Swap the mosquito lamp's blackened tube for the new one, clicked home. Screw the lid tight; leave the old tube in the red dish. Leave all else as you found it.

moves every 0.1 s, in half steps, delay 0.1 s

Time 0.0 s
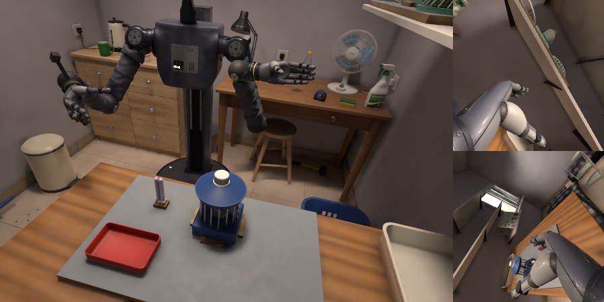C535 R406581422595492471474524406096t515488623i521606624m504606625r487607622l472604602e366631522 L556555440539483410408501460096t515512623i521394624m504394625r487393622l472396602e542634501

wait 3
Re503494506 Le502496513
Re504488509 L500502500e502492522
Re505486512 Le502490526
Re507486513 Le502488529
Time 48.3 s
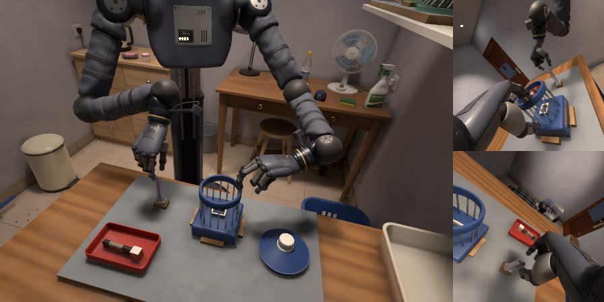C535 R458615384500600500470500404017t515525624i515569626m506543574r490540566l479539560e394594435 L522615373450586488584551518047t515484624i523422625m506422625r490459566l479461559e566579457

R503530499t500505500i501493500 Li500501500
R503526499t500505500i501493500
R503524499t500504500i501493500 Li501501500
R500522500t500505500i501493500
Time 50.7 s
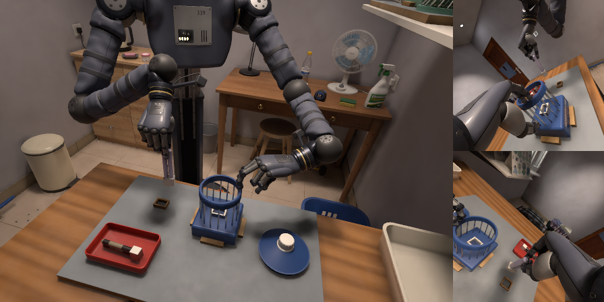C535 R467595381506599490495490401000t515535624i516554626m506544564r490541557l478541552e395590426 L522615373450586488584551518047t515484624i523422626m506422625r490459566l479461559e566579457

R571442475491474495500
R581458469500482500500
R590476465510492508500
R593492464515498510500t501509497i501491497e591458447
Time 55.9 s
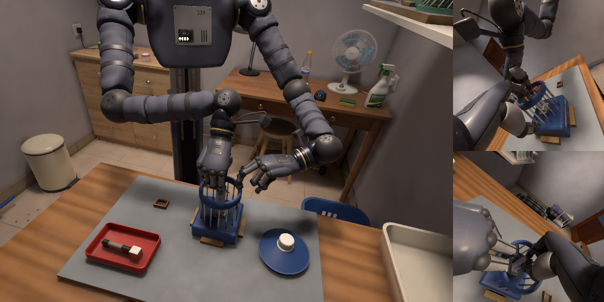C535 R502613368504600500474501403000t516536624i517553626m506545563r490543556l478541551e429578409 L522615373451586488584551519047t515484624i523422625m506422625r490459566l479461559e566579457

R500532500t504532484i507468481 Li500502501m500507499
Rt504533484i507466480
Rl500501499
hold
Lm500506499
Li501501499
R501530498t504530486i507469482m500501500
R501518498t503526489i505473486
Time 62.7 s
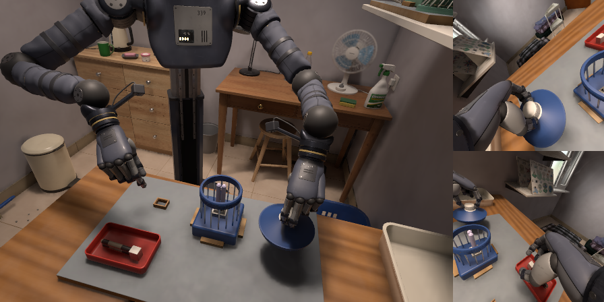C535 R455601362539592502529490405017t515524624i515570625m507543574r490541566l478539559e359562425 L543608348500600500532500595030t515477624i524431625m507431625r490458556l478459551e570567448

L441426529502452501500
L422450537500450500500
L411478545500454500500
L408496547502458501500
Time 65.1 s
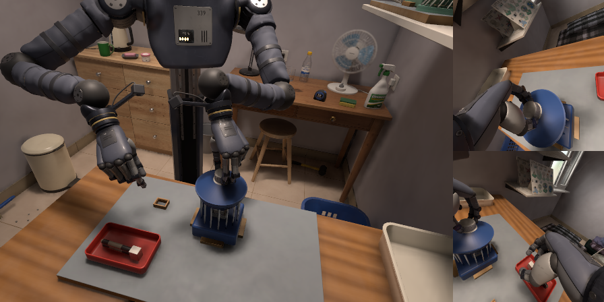C535 R455601362539592502529490405017t515524624i515570625m507543574r490541566l478539559e359562425 L503601368499600499454501589030t515477624i524432625m507432625r490457556l478459551e549578444

L500500500
hold
hold
Lt503481496
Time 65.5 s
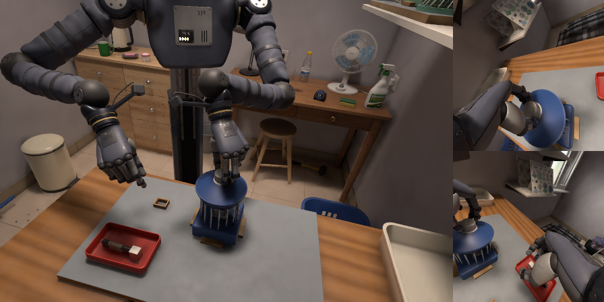C535 R455601362539592502529490405017t515524624i515570625m507543574r490541566l478539559e359562425 L503601368499600499454501589030t516477624i524431625m507432625r490457556l478459551e549578444

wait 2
L500500500500504500500
L500500500500526500500t503477493i498513496m499511496
L500502500500552500500t503475493
L498502499500580500500m499512496
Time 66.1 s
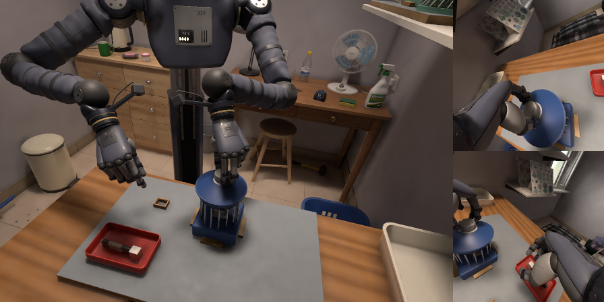C535 R455601362539592502529490405017t515524624i515570625m507543574r490541566l478539559e359562425 L503601368499600499466501594030t516477624i524432625m506432625r490457556l478459551e551577444

L498502499500600500500i498513496m500511496
L498502499499606502500
L497502501499606502500
L497502501500604500500
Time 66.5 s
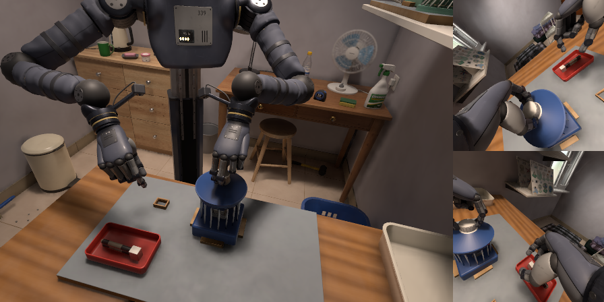C535 R455601362538592502529490405017t515524624i515570625m507543574r490541566l478539559e359562425 L503601368499600500539500592030t516477624i524432625m506432625r490457556l478459551e564573448

L497502501500600500500e515454474
L497502501501598503500
L498502504502598501500
L498502504500602500500t501475492
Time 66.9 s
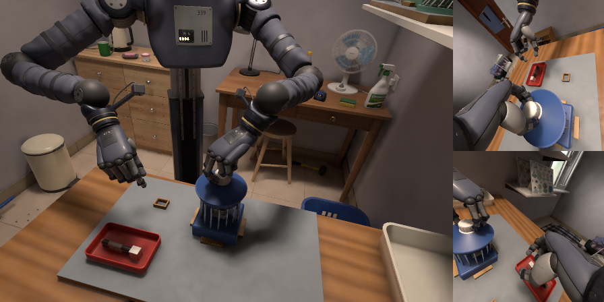C535 R455601362538592501529489405017t515524624i515570625m507543574r490541566l478539559e359562425 L503601368499600501591500541030t517477624i524432625m506432625r490457556l478459551e568563443

L498502504500606500500e434456438
L497502505499596502500
L498502504499580502500
L498500504500552500500
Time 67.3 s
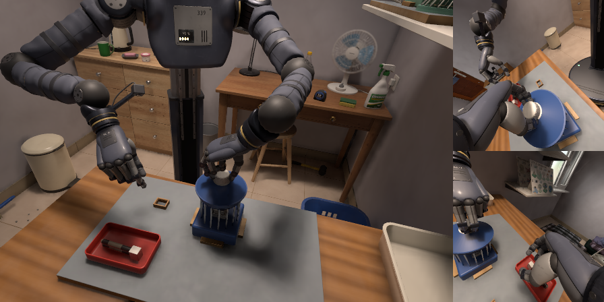C535 R455601362538592502529490405017t515524624i515570625m507543574r490541566l478539559e359562425 L503602368499600501595501469030t516477624i524432625m506432625r490457556l478459551e555555431

L498500504501522498500
hold
L498500504500500500500
L499498502
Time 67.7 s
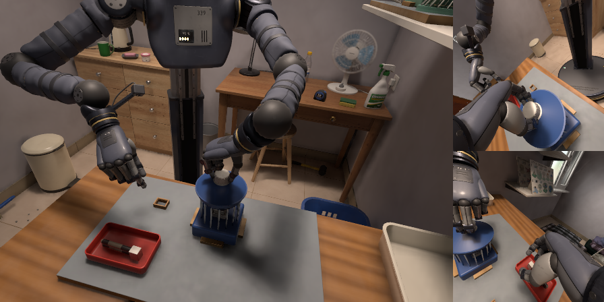C535 R455601362539592502529490405017t515524624i515570625m507543574r490541566l478539559e359562425 L503602369500600502589501454030t516477624i524432625m506432625r490457556l478459551e548551427

hold
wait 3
L499500502500502500500t501486497i499507498m500506498
L498502504500504500500t500499500i500501500m500501500
L498502504500504500500t500501500i500499500m500499500
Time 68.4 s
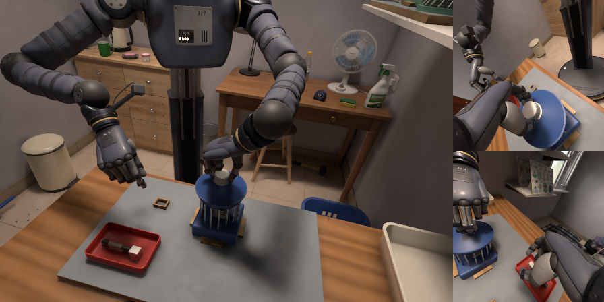C535 R455601362539592502529490405017t515524624i515570625m507543574r490541566l478539559e359562425 L503601369500600502589501453030t516477624i524432625m506432625r490457556l478459551e547551426

L501502503500498500500t500502500i500497500m500497500
L502502501498476499500t500502500i500496500m500495500
L500502500498448499500t500505500i500492500m500492500r500501502l500501502
L500500500498420499500m500493500r500501504l500501503
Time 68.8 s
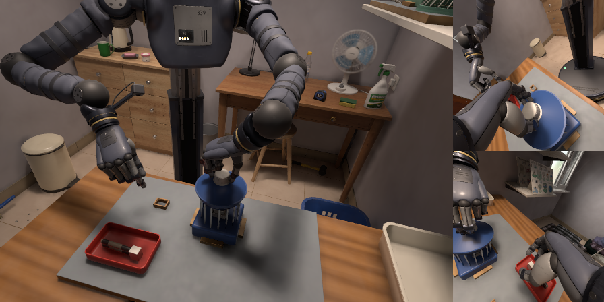C535 R454601362539592502529490405017t515524624i515570625m507543574r490541566l478539559e359562425 L502602369500600501591501458037t515481624i524430625m506430625r490457556l478459551e549552428

L503498499498400499500t500503500i500495500r500501503
L503498499497396501500r500501506l501501505e576530560
L500498500497398501500t500499500e555530553
L498500499500402500500t500499500r500501505l500500503
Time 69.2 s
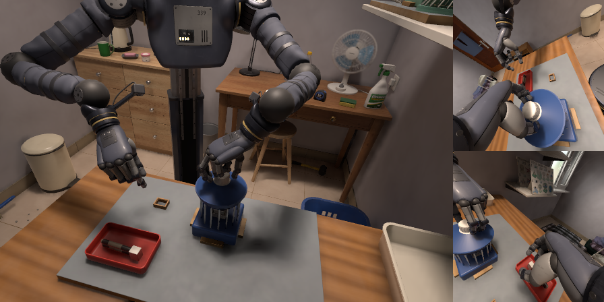C535 R455601362539592502529490405017t515524624i515570625m507543574r490541566l478539559e359562425 L503602368501600500597499525047t515485624i524423625m506423625r490459560l478460555e565561439

L499500497499404502500r500500502l500500502
L501498498499402502500r500500502l500500502
L502500501500398500500
L503500499500396500500
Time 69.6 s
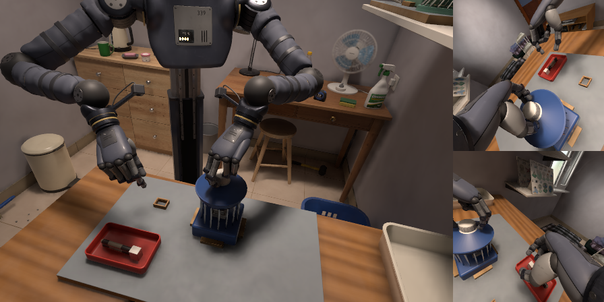C535 R455601362539592502529490405017t515524624i515570625m507543574r490541566l478539559e359562425 L503602368500600500554500584047t515484624i524423625m506423625r490460565l478461559e569566447

L501500498500392500500
L500500500500398500500
L500502500501414498500
L502502501501440498500
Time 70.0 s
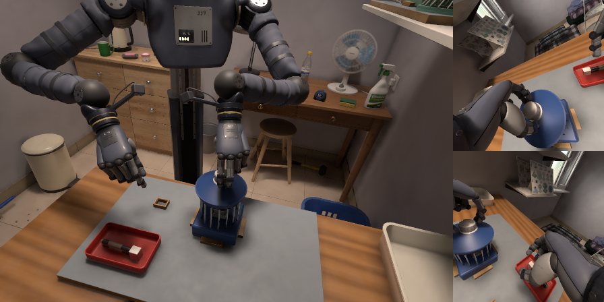C535 R455601362538592502529490405017t515524624i515570625m507543574r490541566l478539559e359562425 L503602368499600499479501598047t515484624i524423625m506423625r490460566l478461559e558574445

L502502501503472499500
hold
L502500501
L501500503501500498500
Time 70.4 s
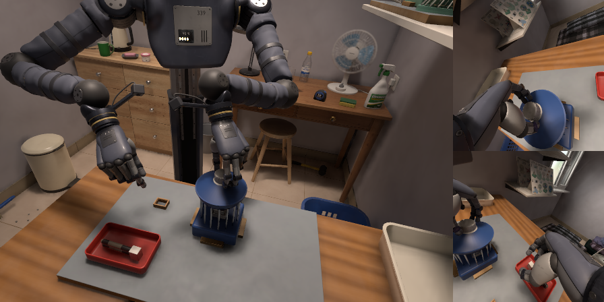C535 R455601362539592502529490405017t515524624i515570625m507543574r490541566l478539559e359562425 L503602368499600500454500589047t515484624i524423625m506423625r490460566l478461559e551575442

L499500502
hold
Lt500495500i500504500m500504500
hold
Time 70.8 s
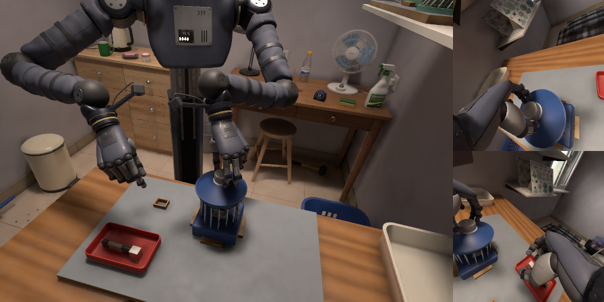C535 R455601362539592502529490405017t515524624i515570625m507543574r490541566l478539559e359562425 L503602368500600500454500589047t515484624i524423625m506423625r490460566l478461559e551575442

Lt500495500i500504500m500504500
Lt500496500i500504500m500504500
Lt500501500i500504501m500504501
Lt500501500i500504501m500504501
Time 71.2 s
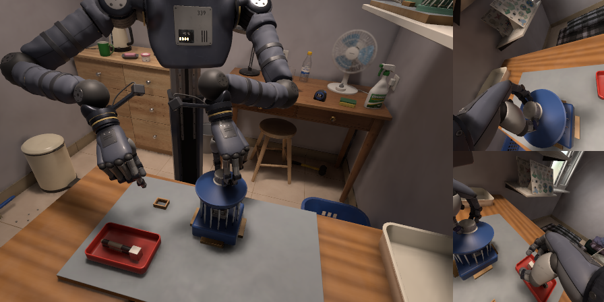C535 R455601362539592502529490405017t515524624i515570625m507543574r490541566l478539559e359562425 L503602368500600500454500589037t515480625i524427625m506427625r490460566l478461559e551575442

Li500505500m500504500
Li500507500m500506500
Li500502500m500506500
Lt500495499i499503499m500502499
Lt501485497i499507497m500505497r500500498l501500499
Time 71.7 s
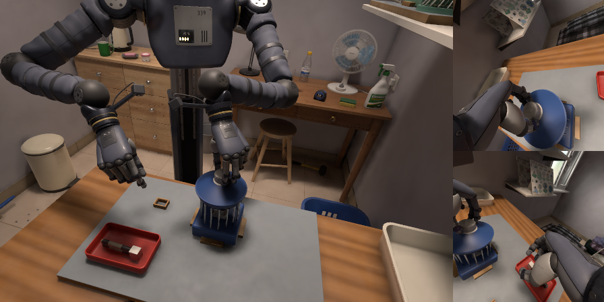C535 R455601362539592502529490405017t515524624i515570625m507543574r490541566l478539559e359562425 L503602368500600500454500589033t515481625i524432626m506434626r490460566l478461559e551575442

Lt502476494i498512496m500509495r500500497l501500497
L500500500500512500500t502480495i499511497m500509496
L500500500500536500500t501482496m500508497r500500497
L498500499500564500500r500500497l500500498
L497500501500588500500l500500498
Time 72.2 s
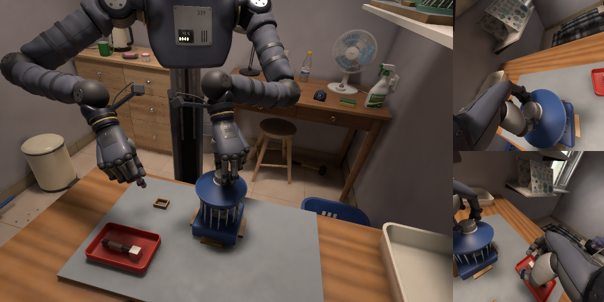C535 R455601362539592502529490405017t515524624i515570625m507543574r490541566l478539559e359562425 L503602368500600500465500594030t515478624i524433625m506434625r490460563l479460557e554575443

L497500501500602500500r500500497l500499498e570468518
L497500501500604500500t502480495i498511497m500509497l500499498
L496500503501602503500t503476494i498513496m500511496r500499497l500499498
L498500504501598503500t503475493i498514496l500499498
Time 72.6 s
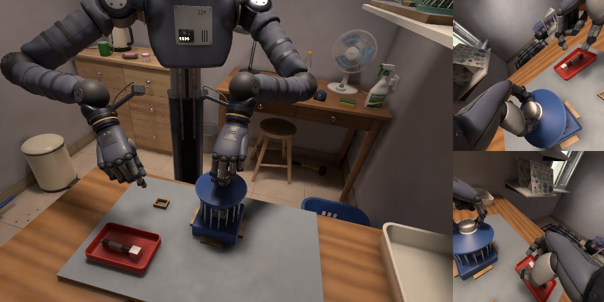C535 R455601362538592502529490405017t515524624i515570625m507543574r490541566l478539559e359562425 L503602368501600500536499593030t515478624i524433625m506434625r490460560l479460554e567568447

L498500504499594502500r500499498l500499498e508462477
L498500504500594500500
L498500504500594500500i497514496r499499499
L498500504500598500500
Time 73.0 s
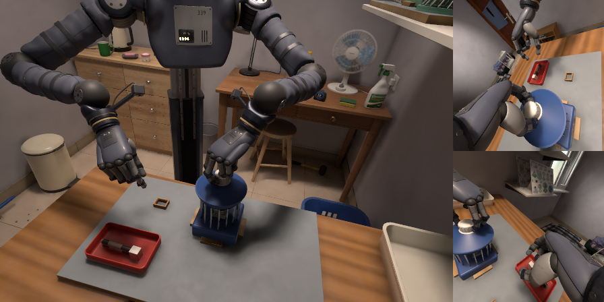C535 R455601362538592502529490405017t515524624i515570625m507543574r490541566l478539559e359562425 L502602368500600500589500546030t515478624i525433625m506433625r490459557l478458552e569561442

L498502504500604500500
L500500504502596501500r500499499e426458443
L500500504500578500500
L500500504500548500500
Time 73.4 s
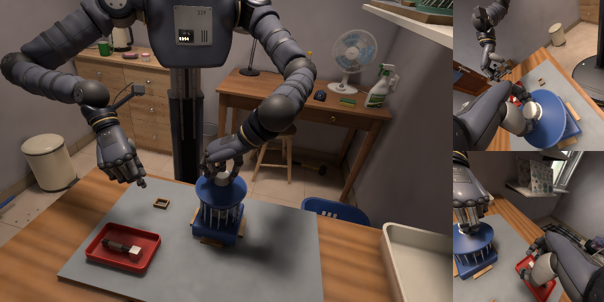C535 R455601362538592502529490405017t515524624i515570625m507543574r490541566l478539559e359562425 L502602368500600500597500474030t515478624i524433625m506434625r490458557l478458551e555554430

L501500503500518500500
L501500503
hold
hold
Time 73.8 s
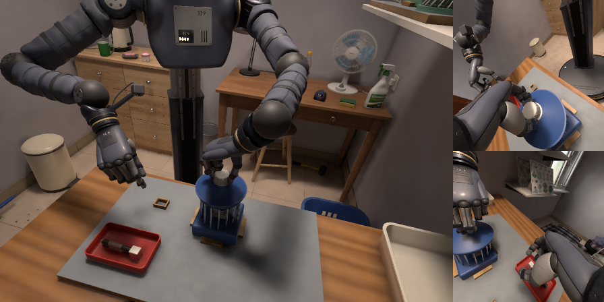C535 R455601362539592502529490405017t515524624i515570625m507543574r490541566l478539559e359562425 L502602369499600500589501454030t515478624i524433625m506434625r490457556l478458551e549551427

L501500503499502497500t503477494i498512497m500510496
L501500503498504499500t501489498i499505499m500504499
L502500501500504500500t500501500i500499500m500499500
L502500501500498500500t500502500i500498500m500498500
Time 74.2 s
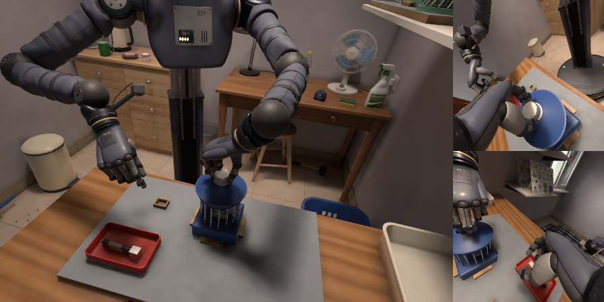C535 R455601362539592502529490405017t515524624i515570625m507543574r490541566l478539559e359562425 L502602369500600500588500452030t515479624i524433626m506434625r490457556l478458551e549551427

L502502501498476499500t500502500i500497500m500497500
L502502501498446499500t501503500i500496500m500496500
L503500499500418500500t501506500i500491500m500491500r500502502l500501502e577530547
L501498498500400500500t501505500m500492500r500502506l500501503
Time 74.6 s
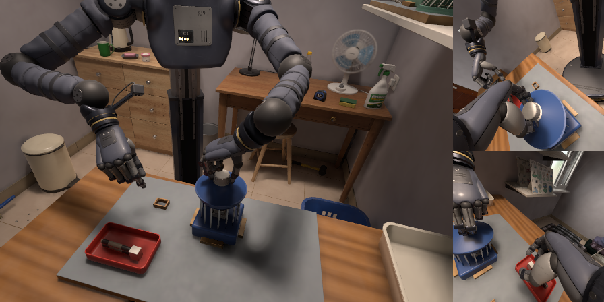C535 R454601362539592502529490405017t515524624i515570625m507543574r490541566l478539559e359562425 L502602369500600500595500469037t514482624i524430626m506431625r490457556l478458551e554553430

L501498498499398502500t500501500r500500505
L500500500499402502500r500500503l501501505
L498500499499406502500r500500502l501501504e538522539
L498500499499408502500t500499500r500500502l501501504
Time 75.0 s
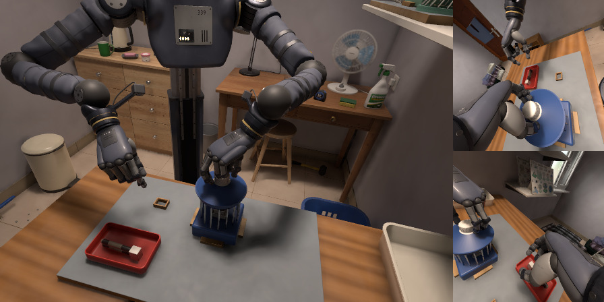C535 R455601362539592502529490405017t515524624i515570625m507543574r490541566l478539559e359562425 L503602368501600501591499542048t515485624i524422626m506423625r490459561l478460555e569559441

L501498498500408500500r500500502
L501498498500404500500r500500502
L501500498500400500500r500500502l500500501
L501500498500396500500
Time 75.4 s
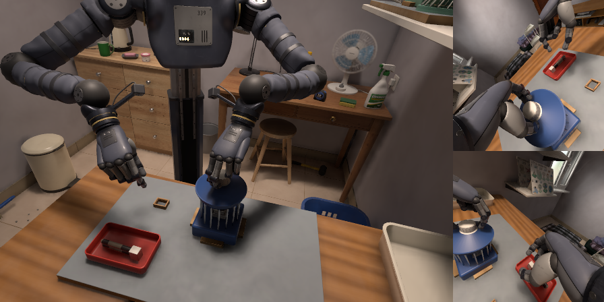C535 R455601362539592502529490405017t515524624i515570625m507543574r490541566l478539559e359562425 L503602368500600501542500591047t515484624i524422626m506423625r490459564l479461559e571564445

L501500498500396500500r500501501
L500500500501410498500r500501501
L502500501501430498500
L502500501501462498500
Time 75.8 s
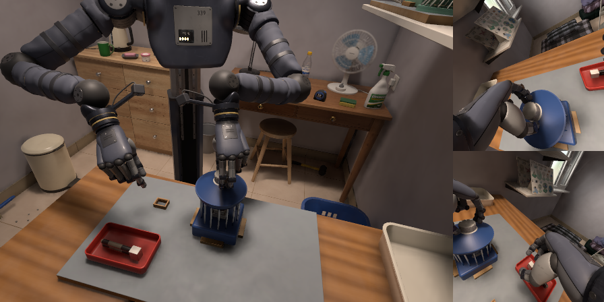C535 R455601362539592502529490405017t515524624i515570625m507543574r490541566l478539559e359562425 L503602368499600500470500595047t515484624i524422626m506423625r490460566l479461559e558570442

L502500501501488498500
L502500501
hold
Lt500495500i500505500m500505500
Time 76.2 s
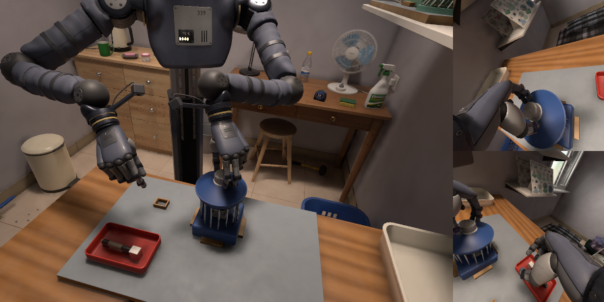C535 R455601362539592502529490405017t515524624i515570625m507543574r490541566l478539559e359562425 L503602368500600500454500589047t515484624i524422626m506423625r490460566l479461559e553571440

hold
Lt500495500i500505500m500505500
Lt500496500i500506500m500505500
Lt500499500i500506500m500505500
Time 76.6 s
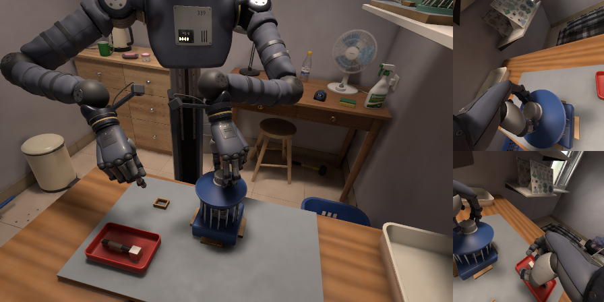C535 R455601362539592502529490405017t515524624i515570625m507543574r490541566l478539559e359562425 L503602368500600500454500589038t515480624i524427626m506427625r490460566l479461559e553571440

Lt500501500i500506500m500505500
Li500506500m500505500
Lt500498500i500502500m500501500
Lt501486498i499505498m500504498r500500499l500500499
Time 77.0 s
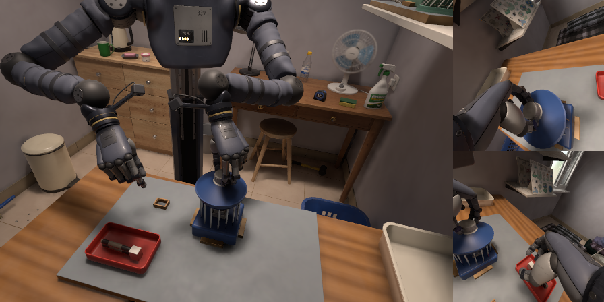C535 R455601362539592502529490405017t515524624i515570625m507543574r490541566l478539559e359562425 L503602368500600500454500589034t515481624i524432626m506432626r490460566l479461559e553571440

Lt502476495i499509497m500508497r500500497l500500497
L499500502500506500500t502472492i498513496m500511495l501500497
L500500500500528500500t502474492r500500497
L500500500500556500500t502474492i498515496m500513495r500500497l501499498
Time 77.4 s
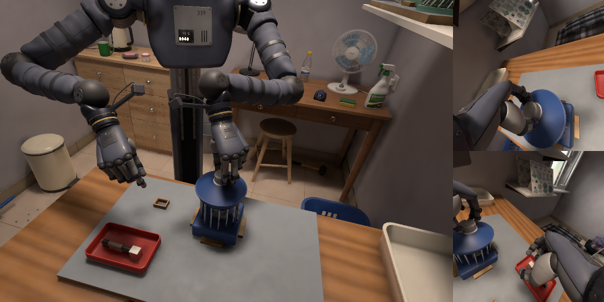C535 R455601362539592502529490405017t515524624i515570625m507543574r490541566l478539559e359562425 L503602368500600500458500591030t515477624i524432625m506433625r490460563l479461557e554571441

L500500500500582500500l501500498e565478520
L500502500500598500500r500500497l500500498
L499502502500602500500r500500497l500500498
L499502502500600500500
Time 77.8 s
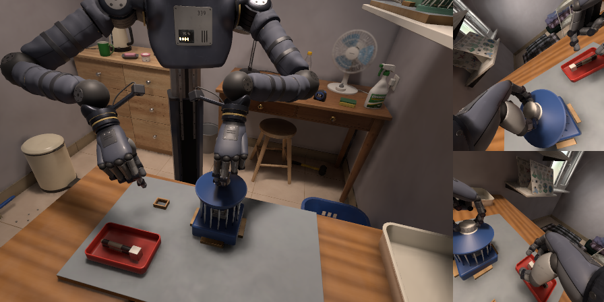C535 R455601362539592502529490405017t515524624i515570625m507543574r490541566l478539559e359562425 L503602368501600500521500598030t515477624i524433626m507433625r490460560l479460554e566567445

L499502502502596501500r500499498l500499498e532452492
L499502502502592501500
L499502502502590501500
L501502503502590501500r500499499l500499499
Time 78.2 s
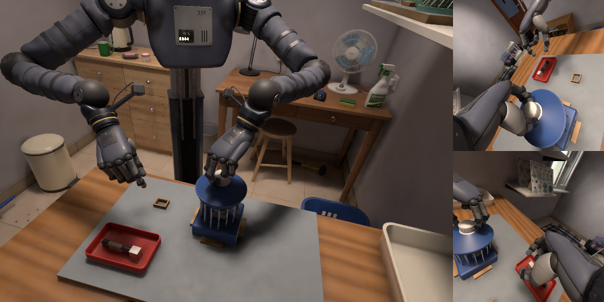C535 R455601362539592502529490405017t515524624i515570625m507543574r490541566l478539559e359562425 L503602368501600500580499560030t515477624i524433626m507433625r490459558l479459552e572558443

L500502504500592500500
L500502504500598500500
L500502504500602500500t503474492r499499499e425468442
L501502503500588500500
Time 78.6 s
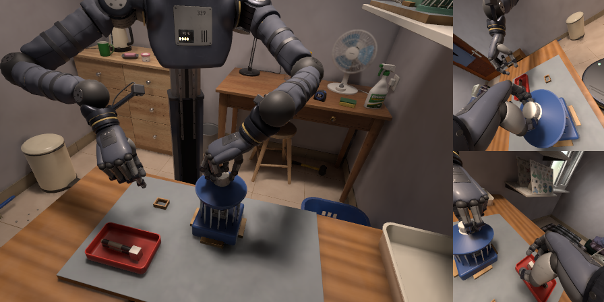C535 R455601362538592502529490405017t515524624i515570625m507543574r490541566l478539559e359562425 L502602369500600500600500493030t514477624i524433626m507433625r490459557l478459552e563555435

L501500503500566500500
L501500503500536500500
hold
hold
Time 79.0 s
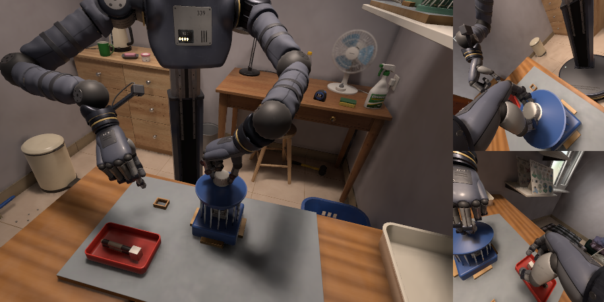C535 R455601362539592502529490405017t515524624i515570625m507543574r490541566l478539559e359562425 L502602369499600500589501454030t514478624i524434626m507433625r490458556l478458551e550550427

hold
L501500503498502499500t503481495i498510497m499509497
L501500503498504499500t501494499i500503499m500503499
L502502501500504500500t500501500i500499500m500499500
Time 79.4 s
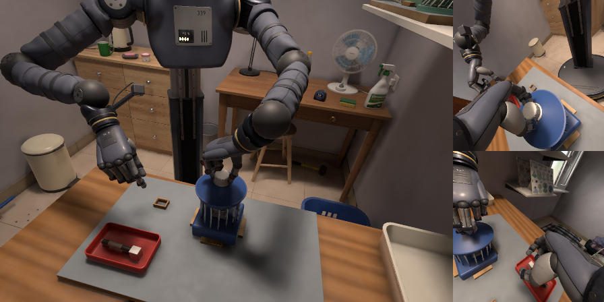C535 R455601362539592502529490405017t515524624i515570625m507543574r490541566l478539559e359562425 L502602369500600500588500452030t514479624i524434625m506433625r490458556l478458551e550549427

L502500501500498500500t500502500i500497500m501497500
L502500501498476499500t500503500i500496500m500496500
L503502499498448499500t501503500i500495500m500495500r500500501
L501500498500418500500t501506500i500491500m500492500r500502503l500502504e580524546
